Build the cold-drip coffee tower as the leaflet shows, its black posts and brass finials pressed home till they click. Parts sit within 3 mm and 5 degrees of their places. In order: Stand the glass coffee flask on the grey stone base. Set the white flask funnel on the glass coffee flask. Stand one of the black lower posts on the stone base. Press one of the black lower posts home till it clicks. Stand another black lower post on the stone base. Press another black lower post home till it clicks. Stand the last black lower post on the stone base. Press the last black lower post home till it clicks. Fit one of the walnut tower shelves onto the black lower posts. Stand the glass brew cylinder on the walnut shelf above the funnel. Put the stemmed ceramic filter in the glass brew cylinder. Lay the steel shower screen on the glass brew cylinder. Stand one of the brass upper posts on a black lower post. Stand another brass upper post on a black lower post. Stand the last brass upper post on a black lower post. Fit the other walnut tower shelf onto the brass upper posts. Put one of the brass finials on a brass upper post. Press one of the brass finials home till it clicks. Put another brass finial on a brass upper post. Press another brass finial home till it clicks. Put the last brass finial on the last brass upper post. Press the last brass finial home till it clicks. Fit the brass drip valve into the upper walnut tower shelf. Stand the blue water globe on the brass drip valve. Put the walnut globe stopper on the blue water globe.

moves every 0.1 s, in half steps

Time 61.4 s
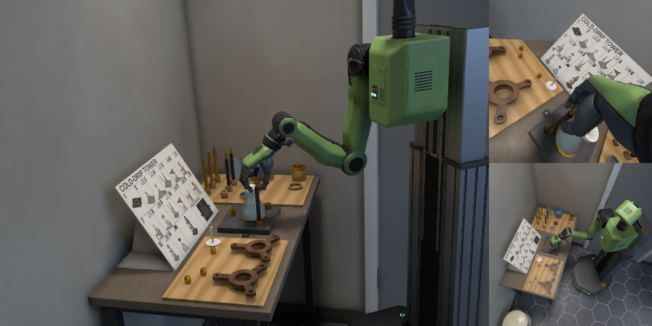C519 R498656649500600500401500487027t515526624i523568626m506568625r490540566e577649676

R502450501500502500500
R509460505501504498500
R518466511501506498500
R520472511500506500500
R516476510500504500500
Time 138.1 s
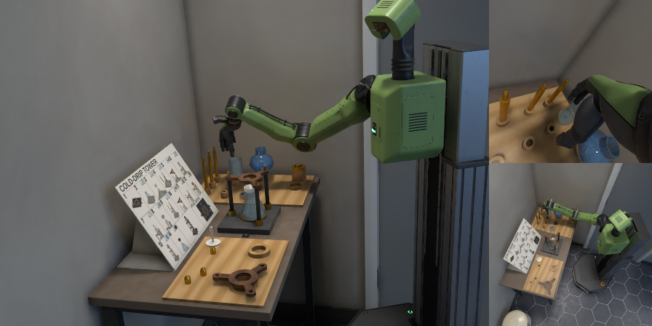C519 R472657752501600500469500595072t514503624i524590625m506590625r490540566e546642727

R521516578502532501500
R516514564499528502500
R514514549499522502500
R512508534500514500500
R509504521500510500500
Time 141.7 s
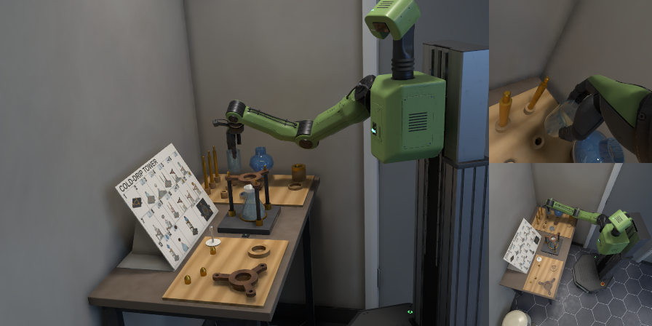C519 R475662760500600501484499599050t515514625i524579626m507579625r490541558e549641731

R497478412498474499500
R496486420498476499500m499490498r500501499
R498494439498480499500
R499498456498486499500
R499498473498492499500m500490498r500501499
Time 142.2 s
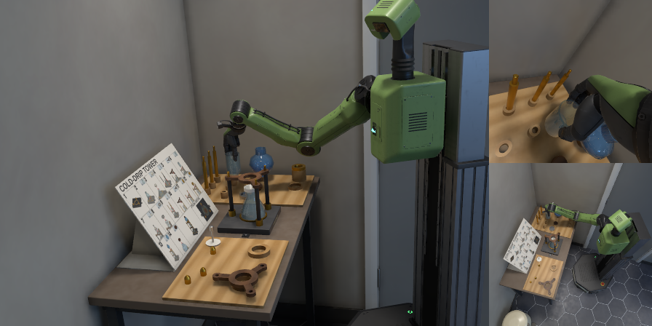C519 R475660743500600500466500594050t515514624i524579626m506579625r490542556e549646726

hold
hold
hold
R500496500
R501488498e500490500
R501478498e502480501
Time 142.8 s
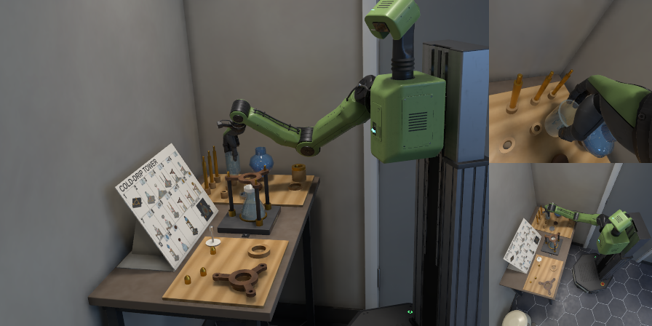C519 R475659742500600500466500594050t515514624i524579626m506579625r490543556e549646725

R500470500e502470501
R500462500e502464501
R500452500e498458501
R500450500e498458501
R500456500e500460500
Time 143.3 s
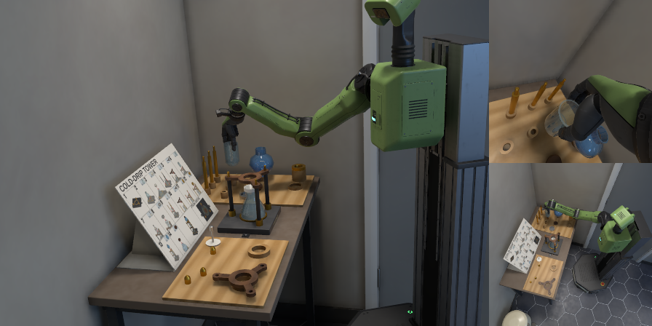C519 R475648742500600500466500594050t515514624i524579626m506579625r490543556e548636725

R501456498e500460500
R502460499e502462501
R500460500e502462501
R500462500e502462501
R500460500e502460501
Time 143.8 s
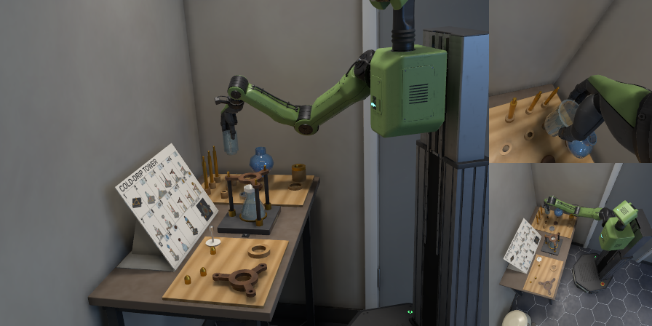C519 R475637742500600500466500594050t515514624i524579626m506579625r490543556e548625725

R501458498e502458501
R501456498e500458500
R500460500e502460501
R500460500e502460501
R500458500e502460501
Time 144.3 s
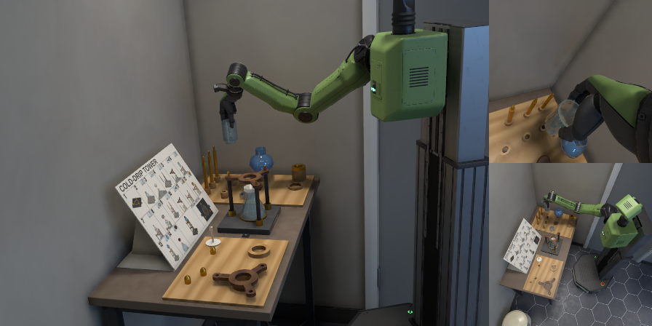C519 R475625742500600500466500594050t515514624i524579626m506579625r490543556e548613725

R501458498e500460500
R501456498e500460500
R500460500e502462501
R500460500e502460501
R502458501e502460501
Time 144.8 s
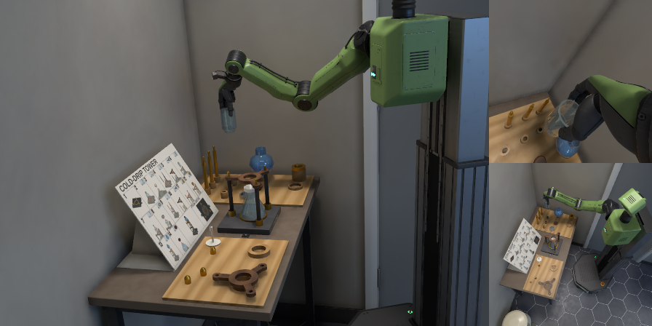C519 R475614742500600500466500594050t515514624i524579626m506579625r490543556e548602725

R500458500e502460501
R500462500e502462501
R501470498e504466499
R501482498e504476499
R500490500
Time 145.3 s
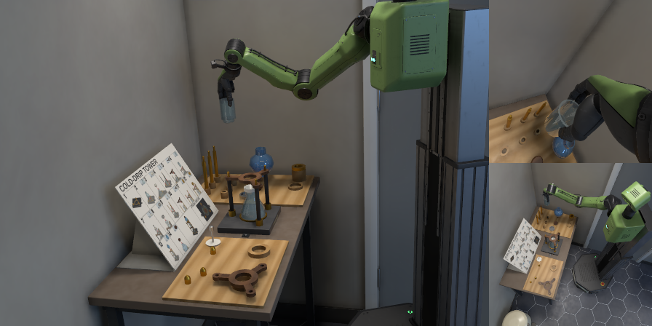C519 R475605742500600500465500594050t515514624i524579626m506579625r490543556e549592725

R500496500
hold
hold
hold
R503500482502494501500
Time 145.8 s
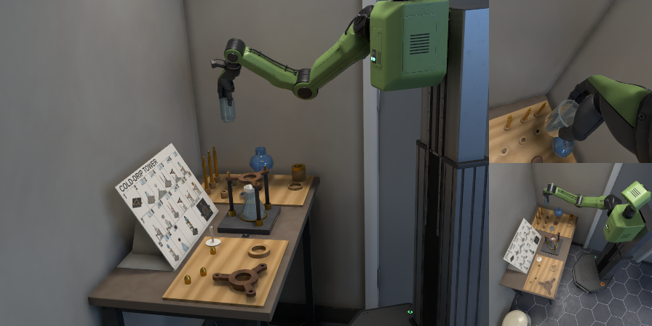C519 R475605742500600500465500594050t515514624i524579626m506579625r490543556e549592725

R505506464502486501500
R509512444502478501500
R510514430502472501500
R512516423500468500500
R513518419500466500500
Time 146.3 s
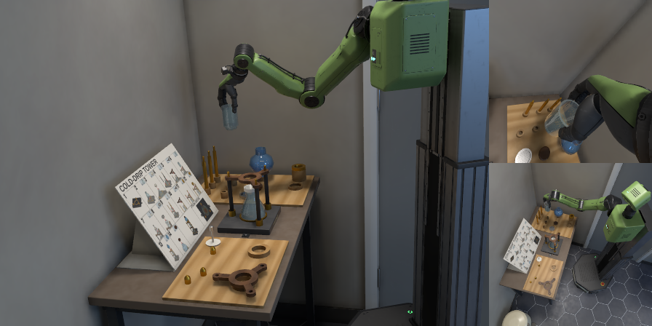C519 R478609725499600501443499582050t515514624i524579626m506579625r490543556e553600721

R515518419500466500500
R515518421498464499500
R514518423498464499500
R516518424498464499500
R518518424498464499500
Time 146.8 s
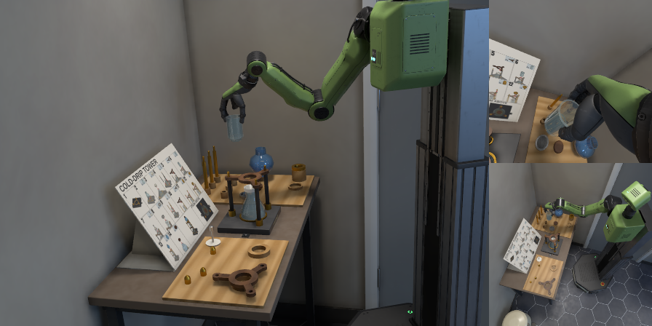C519 R483614704499600501419499558050t515514624i524579626m506579625r490543556e559609711

R518518426498466499500
R517520428500466500500
R517522428500464500500
R518522426500464500500
R520524427498466499500
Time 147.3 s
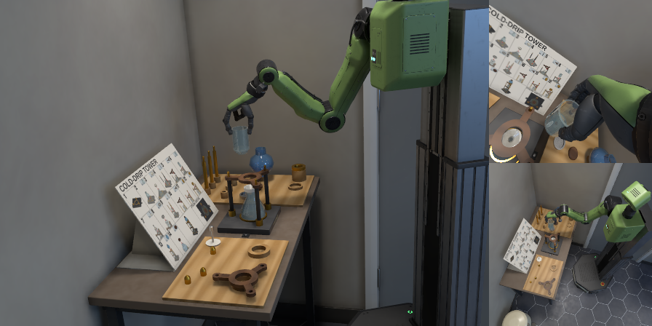C519 R488620685499600501404499528050t515514624i524579626m506579625r490543556e566617699

R519528429498466499500
R518530432498468499500
R515530442498472499500
R511530451500476500500
R507526465501482498500
